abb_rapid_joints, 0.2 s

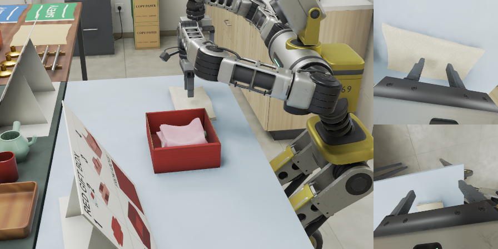R joints 116 86 -94 115 -78 110 -66, 327 -399 113, -1 0 -100, -99 -10 1, 108. L joints 101 -15 -91 70 -78 90 -89, 368 -160 52, -1 1 -100, 10 -99 -1, 54. Torso joints 230. Base. Camera 467 1355 739, -5 -88 -48, -100 6 -1
T_ROB_R: MoveAbsJ [116.4,86.2,-93.8,114.7,-78.4,110.2,-65.5], vmax, fine, tool0;
T_ROB_R: g_MoveTo 107.8;
T_ROB_L: MoveAbsJ [101.1,-15.3,-91.2,70.2,-78.3,90.1,-88.8], vmax, fine, tool0;
T_ROB_L: g_MoveTo 54.3;
Set_torso [230.3];
Set_base [0.0,0.0,0.0];

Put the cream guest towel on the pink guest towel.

T_ROB_L: MoveAbsJ [100.1,-15.0,-92.0,71.3,-79.3,88.7,-88.1], vmax, fine, tool0;
T_ROB_L: g_MoveTo 59.3;
Set_base [0.0,0.1,0.0];
